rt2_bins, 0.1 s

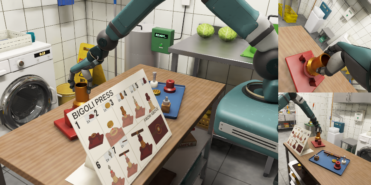R 672 217 166, 0 0 -100, 95 31 0, 45, tips 15 16 124, 22 77 125, 3 76 125. Base. Camera -86 809 617, 56 -70 -44, -78 -63 3

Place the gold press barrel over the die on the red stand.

0 128 128 130 117 126 144 132 129 126 128 128 130 128 128 130 128 128 128 128
